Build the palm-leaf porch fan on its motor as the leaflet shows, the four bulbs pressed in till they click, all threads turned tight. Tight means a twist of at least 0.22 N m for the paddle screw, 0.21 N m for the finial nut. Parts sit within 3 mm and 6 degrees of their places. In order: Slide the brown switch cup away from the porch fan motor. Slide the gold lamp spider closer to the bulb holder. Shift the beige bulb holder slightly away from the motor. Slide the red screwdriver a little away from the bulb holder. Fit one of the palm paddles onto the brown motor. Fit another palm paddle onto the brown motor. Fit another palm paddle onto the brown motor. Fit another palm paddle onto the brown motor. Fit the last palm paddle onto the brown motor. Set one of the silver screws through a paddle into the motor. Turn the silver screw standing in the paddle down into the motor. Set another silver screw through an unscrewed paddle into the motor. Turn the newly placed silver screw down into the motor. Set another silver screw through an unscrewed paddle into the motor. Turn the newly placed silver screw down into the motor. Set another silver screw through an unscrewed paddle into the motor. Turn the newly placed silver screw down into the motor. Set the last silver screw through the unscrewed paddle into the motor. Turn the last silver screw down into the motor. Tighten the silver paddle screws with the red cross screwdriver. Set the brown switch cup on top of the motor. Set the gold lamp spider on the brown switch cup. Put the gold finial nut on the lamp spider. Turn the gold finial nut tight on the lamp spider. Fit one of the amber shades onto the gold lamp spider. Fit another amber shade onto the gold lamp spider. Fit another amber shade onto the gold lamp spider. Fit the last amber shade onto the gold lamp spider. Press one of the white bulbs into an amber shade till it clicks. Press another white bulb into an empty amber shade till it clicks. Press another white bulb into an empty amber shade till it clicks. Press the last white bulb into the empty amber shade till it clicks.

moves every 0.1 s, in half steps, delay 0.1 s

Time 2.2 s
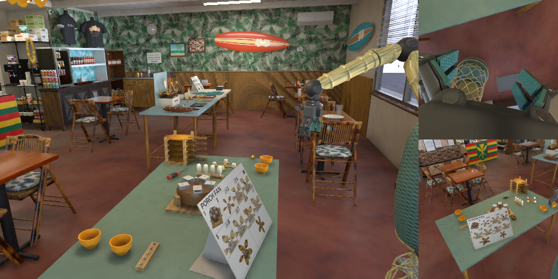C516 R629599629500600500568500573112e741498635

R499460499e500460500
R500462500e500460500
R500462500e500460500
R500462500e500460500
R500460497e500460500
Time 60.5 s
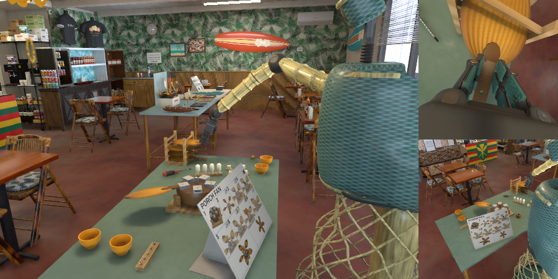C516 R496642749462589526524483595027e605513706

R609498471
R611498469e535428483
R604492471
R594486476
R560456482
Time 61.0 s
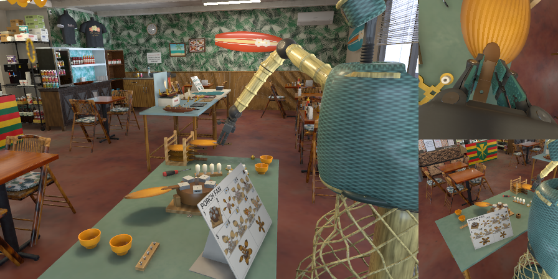C516 R524641742462589525524483596027e611493700

R528424488499502499500e572454505
R502396486497508500500e587458510
R485382478497512500500e566452493
R463388455496516502500e526444469
R447404431496520502500e487442450
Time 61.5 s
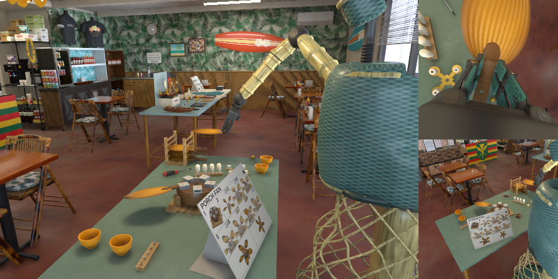C516 R525615736465590526532486594027e627479697

R433436410496522502500e447450434
R426464398494520503500e420460425
R424496396496518504500e401474421
R426518401497516503500e395488422
R427530402496514502500
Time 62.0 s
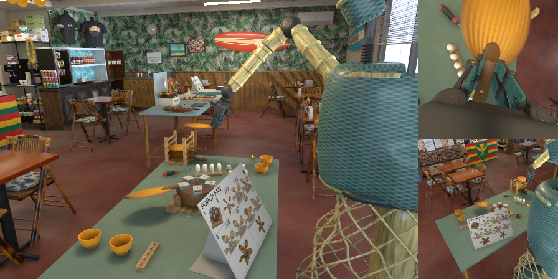C516 R506608710469590529550490586027e605469677

R426532401496514504500
R427532396496514504500e402510414
R429532398497512503500e411518417
R430532402497512503500e415524418
R430534402497514503500e422528419
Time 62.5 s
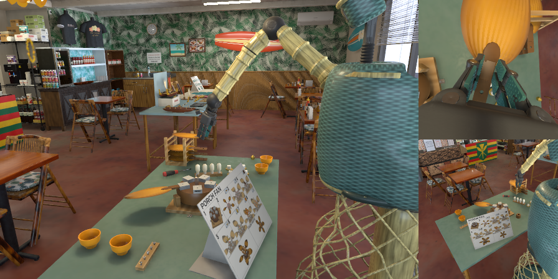C516 R486618683471591530561494579027e579474655

R429532403499514504500e425532422
R427534399497512506500
R427534399497512506500
R430538402497512503500e439546427
R432542403497512503500e441554434
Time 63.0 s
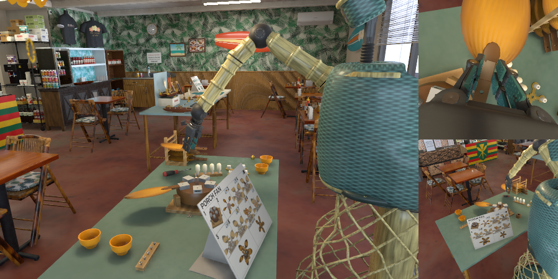C516 R466628656473591531571497570027e560485635

R435550409499510504500e444560434
R445560424499508504500e447564437
R457566441499508504500e453564448
R478558465e468550464
R495548485
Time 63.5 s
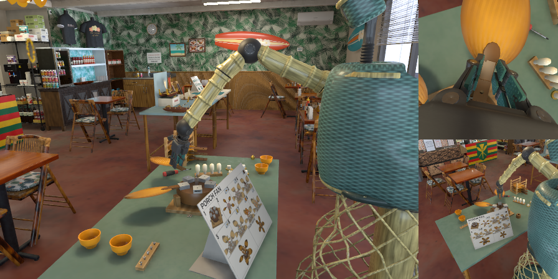C516 R453644637474591532577500564027e547502621

R505536494
R507526496
R507516496
hold
hold
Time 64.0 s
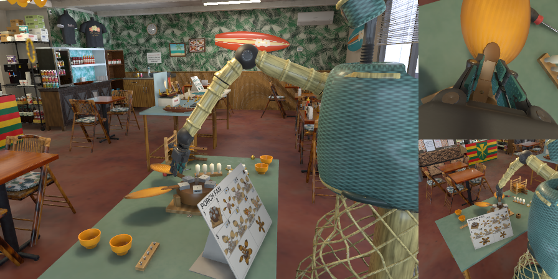C516 R454651636473591532576500564027e545505618

hold
hold
hold
R501498499501500501500
R506496497503500503500
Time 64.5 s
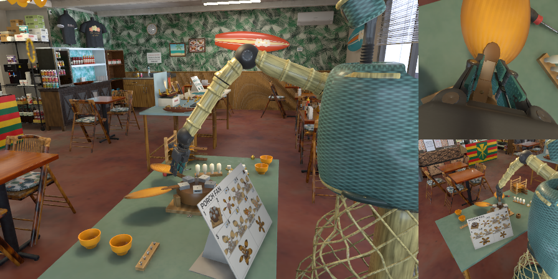C516 R454651636473591532576500564027e545505618

R510496493
R512498487
hold
hold
hold
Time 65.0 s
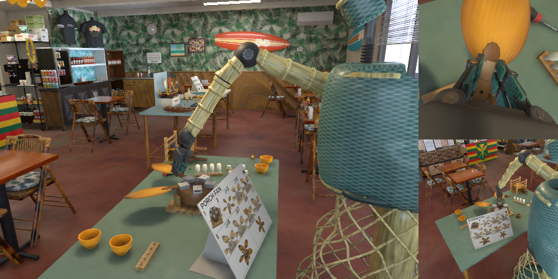C516 R456650634473591532576500564027e545504615

hold
hold
R514498483
R527498468e503482470
R530498465503500500500e504484479
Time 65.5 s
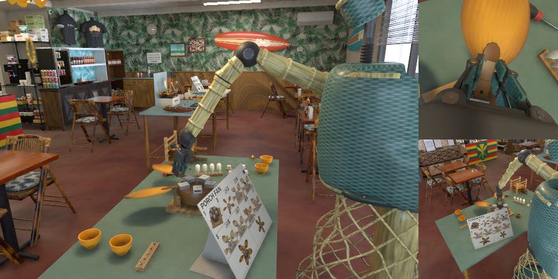C516 R459650631472590532576500564027e546502612

R524500471e504488493
R518502481e503494503
R511500488e503496506
R505500494e501498501
hold
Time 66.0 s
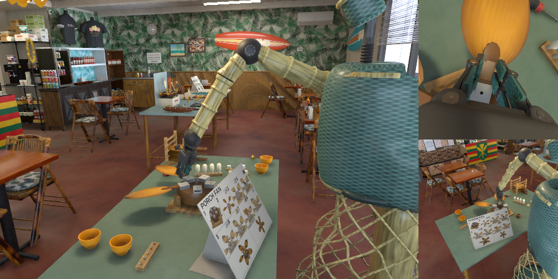C516 R463650627472590533576500564027e547500612

hold
hold
R501500499
R500500500499500499523
hold
hold
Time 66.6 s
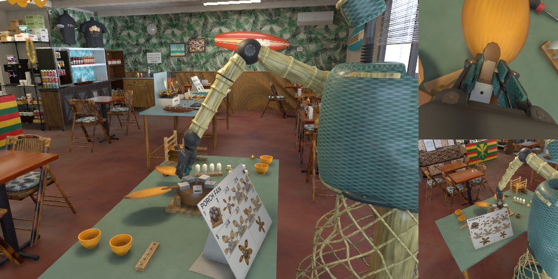C516 R463650626473591533576500565051e547500613

hold
hold
hold
hold
R505480494
R509462487
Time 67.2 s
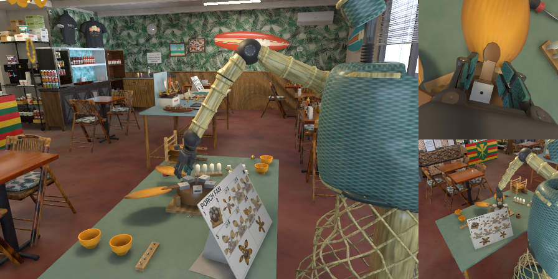C516 R463650626473591533576500565050e547499613

R510456490
R507462501500498500500
R505458532501494499500
R509454561503490497504
R513458589503486497500e532472580
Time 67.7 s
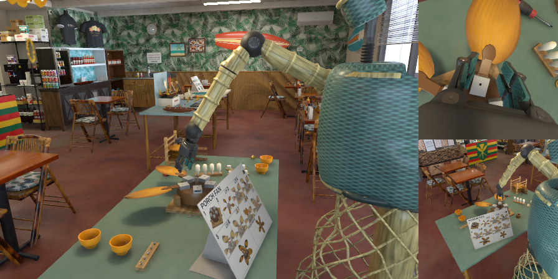C516 R465638629472590533574499567050e553489617

R516472608503484497500e532484595
R515486618503486497500e532494595
R515496618503486497500e530502591
R515498616503484497500e530508591
R515496618504484498500e534510592
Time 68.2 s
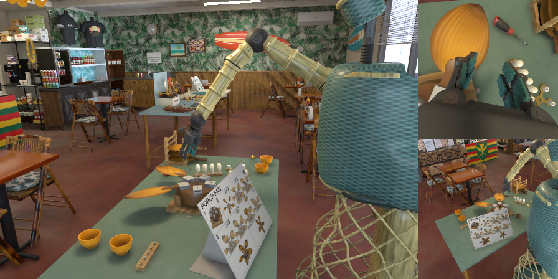C516 R469633659470590531564495577054e562488643

R517498620504484498500
R517500617504484498500
R515500616504484498500e546524595
R515498618504484498500
R515498618504484498500
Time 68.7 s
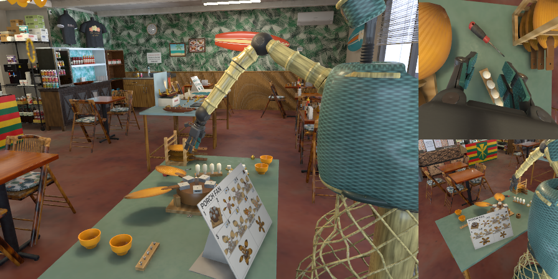C516 R473633692468590529551491585054e574493670

R517498617504484498500e554536589
R517498617504484498500e560544591
R515498616506484500500e559546583
R515502618506484500500
R515508616504486498500
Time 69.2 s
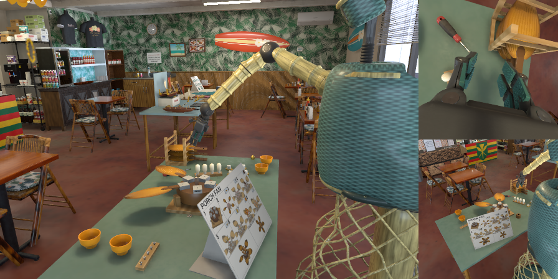C516 R478633724465590527537486592054e590506693

R515520613506484500500
R513532603506484500500e539574555
R510542572504488501500
R504546539501494501500
R498536514
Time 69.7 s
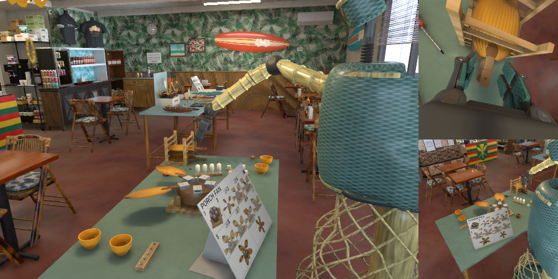C516 R482641750463589525525484595054e598524706

R493522502503498500500
hold
R500502497
hold
hold
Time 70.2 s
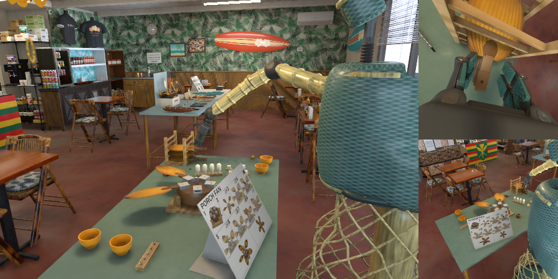C516 R481646752463589526524482595054e596526705

hold
hold
hold
R500498497
hold
hold
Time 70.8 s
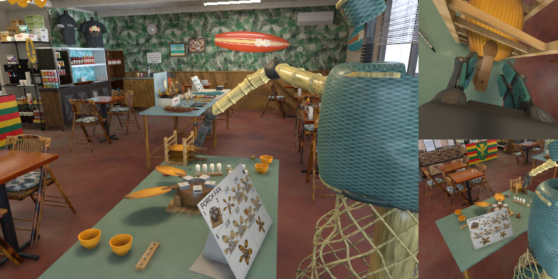C516 R481645751463589526524482596054e596526705

hold
R496504502
R492512503
R487524505
R485530508499500501500
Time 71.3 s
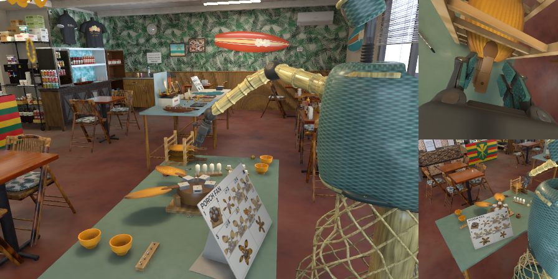C516 R480647752463589526524482596054e594529705

R489528506
R493516504
R496506502
hold
hold
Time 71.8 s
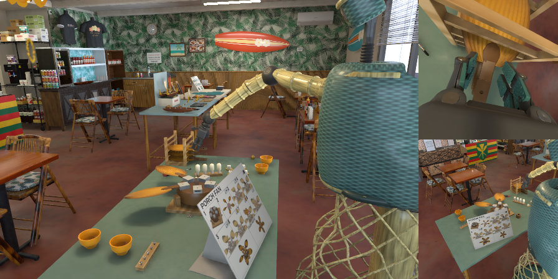C516 R477653754462589525524483596054e592534705

R501500499500500500460
R501500499500500500460
R501498499500500500460
R500498497501500499460
R499498499
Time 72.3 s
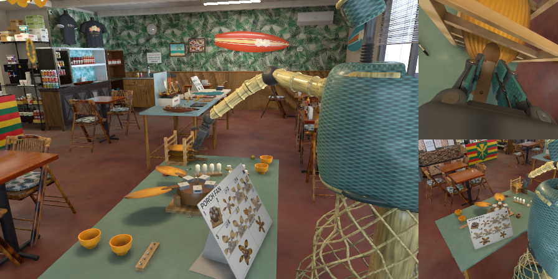C516 R477653753462589525524483596027e592534705

R499498499500500500500
hold
hold
R501498499
hold
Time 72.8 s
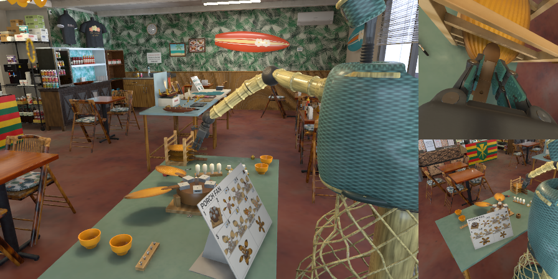C516 R477653753462589525524483596027e592534705

R503498500
hold
hold
hold
R513494495
R528488491
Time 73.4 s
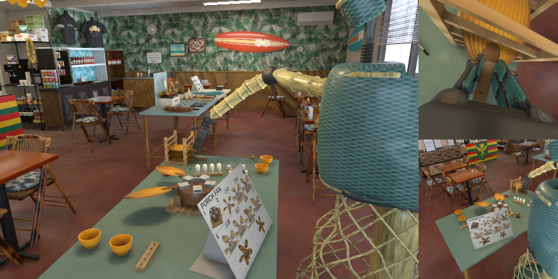C516 R478653753462589525524483596027e593533705

R555488485e537456513
R580492479e547442514
R597496475e548432510
R602496472e542428501
R604498471e535428495
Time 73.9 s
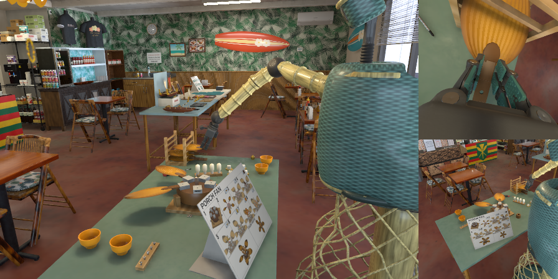C516 R497651749462589526524483596027e604517707

R604498471e523426484
R595498474e508432474
R587498477e511446480
R569486482e547466508
R551468490499498499500e561470516
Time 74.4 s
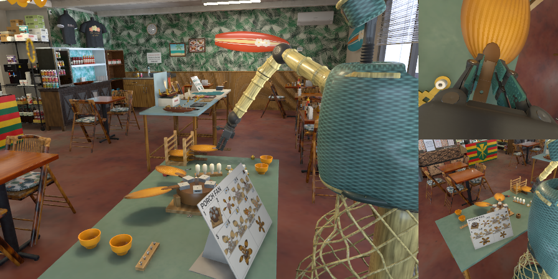C516 R522651742462589526524483596027e611501704

R528452499500490500500e554470509
R504442504501484501500e570486522
R489438506501480501500e589506537
R489434509500478500500e599520543
R489420515499472501500e611532546
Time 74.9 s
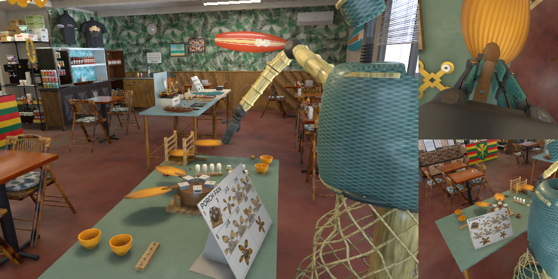C516 R526637743460589521511482598027e632499711

R488410513500468503500e612540541
R485398513500464503500
R481386515501460501500e576530521
R482388513501460501500e553520514
R483400512500466503500
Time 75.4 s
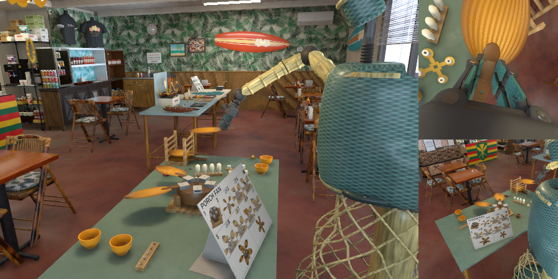C516 R523611746456590506478483596027e655508719

R488422510500478503500
R493448507501490501500
R496472502
hold
hold
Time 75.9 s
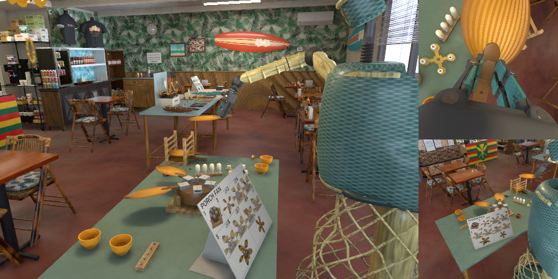C516 R521596749455589499465483592027e657508719

R500500500499500501500
hold
hold
B500500502
B500500507
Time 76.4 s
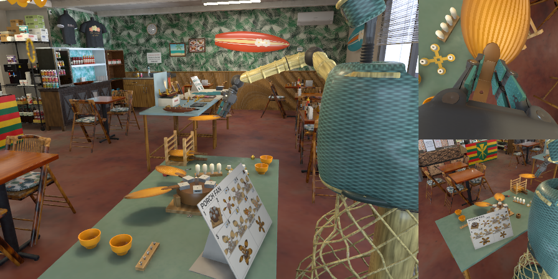C516 R521596749455589499465483592027e657508720

B500500513
B500500520
R496498496 B500500527
B500500534
R497496494 B500500540
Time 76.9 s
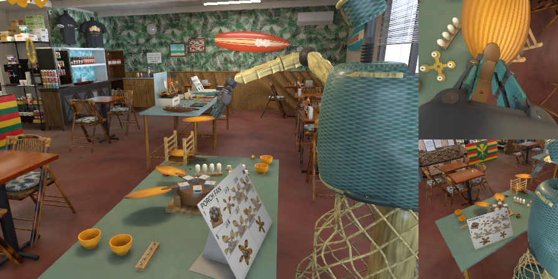C516 R506596738455589496458483589027e641508719

B500500546
B500500552
R500498497 B500500557
R498498496 B500500562
B500500566
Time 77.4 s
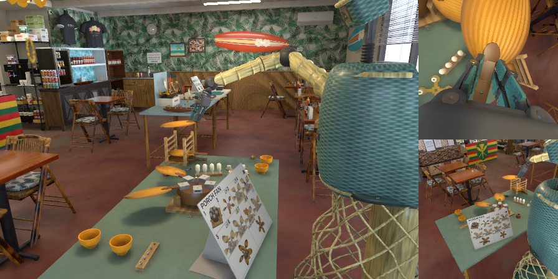C516 R471596705457589487442483580027e605508711

B500500570
B500500573
B500500576
R501496496500498503500 B500500580
B500500581
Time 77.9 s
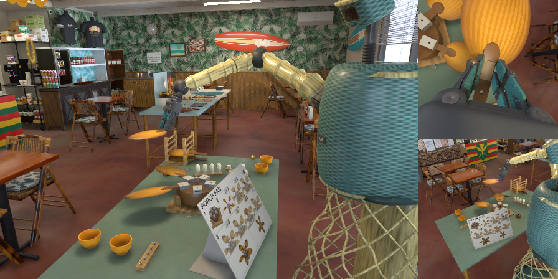C516 R432596647462589476422483561027e560508690

B500500584
B499500584
B499500585
B500500584
B500500583
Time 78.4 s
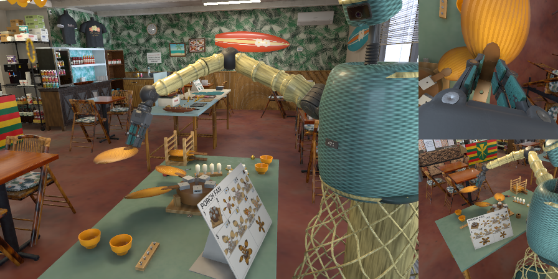C516 R410596570471589465407483532027e518508651

R501498499 B500500582
B500500579
B500500578
B500500574
B500500571
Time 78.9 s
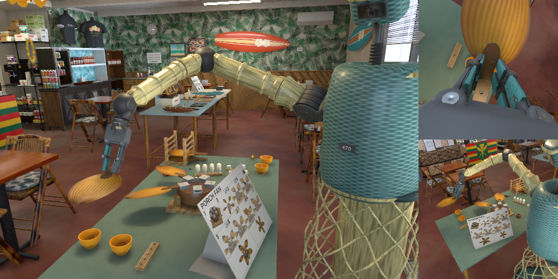C516 R413596494483589458402483503027e491508604

B500500567
B500500563
R503496503 B500500559
B500500552
B500500548
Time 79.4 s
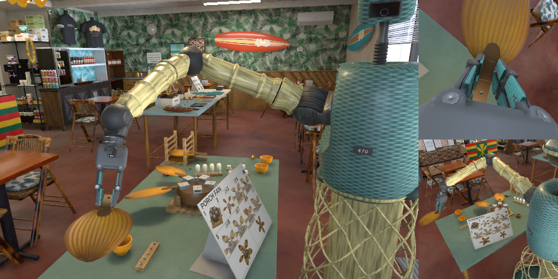C516 R431596436494589455404483479027e481508563

R500498503 B500500541
B500500535
B500500529
R501496501 B500500523
R501496501499502499500 B500500516
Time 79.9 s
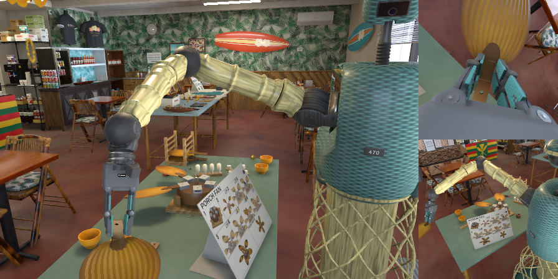C516 R447596406500589455408483466027e479508541

R499496504 B500500509
B499500503
B493500500
R504498501 B484500499
B475500500
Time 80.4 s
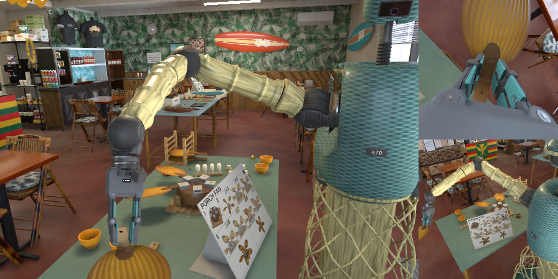C516 R450597403501589455408483465027e480508542

B467500500
B459500500
B451500501
B445500501
B439500500
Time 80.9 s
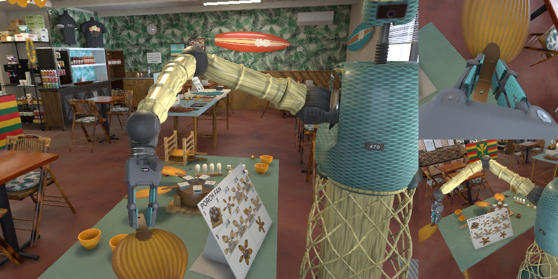C516 R459597423501589455408483465027e490508563

B436500500
B433500500
B431500500
B430500500
B432500500
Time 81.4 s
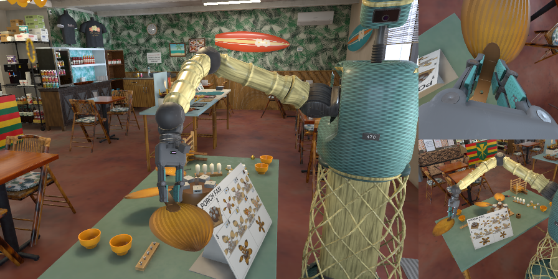C516 R474596457501589455408483465027e504508597

B435500500
R501498499 B439500501
B443500501
B449500500
B456500500
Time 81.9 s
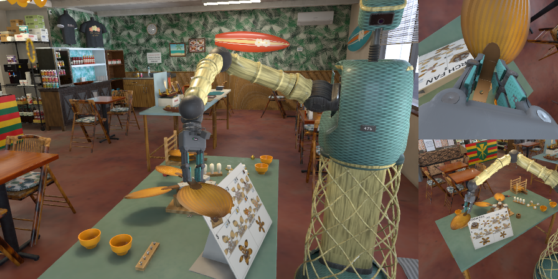C516 R487596488501589454408483465027e516508627

B464500500
B472500500
B481500500
B490500500
B497500497
